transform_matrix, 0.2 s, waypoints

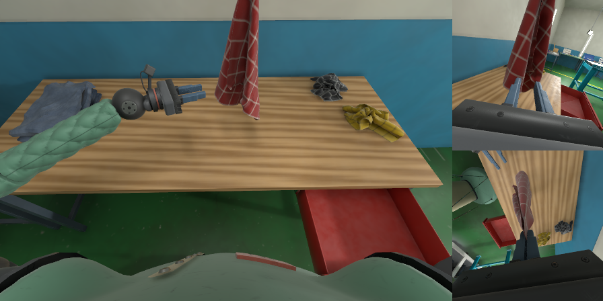R 704 -71 1418, 0 -21 -98, 100 1 0, 2. L 636 85 1112, 39 -92 -8, -92 -39 0, 27. Base. Head 0 54. Camera 136 3 1498, 58 0 -82, 0 -100 0
right matrix: -0.011 1.000 0.003 0.704 0.978 0.012 -0.206 -0.071 -0.206 0.000 -0.978 1.418; gripper: 0.002
left matrix: 0.032 -0.921 0.388 0.636 -0.078 -0.389 -0.918 0.085 0.996 -0.001 -0.085 1.112; gripper: 0.027
base: 0.000 0.000 0.000
head: -0.001 0.949

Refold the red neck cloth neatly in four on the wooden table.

right matrix: -0.011 1.000 0.003 0.703 0.979 0.012 -0.206 -0.071 -0.206 0.001 -0.979 1.418; gripper: 0.000
left matrix: 0.038 -0.896 0.443 0.635 -0.075 -0.444 -0.893 0.065 0.996 0.000 -0.084 1.116
head: 0.001 0.948
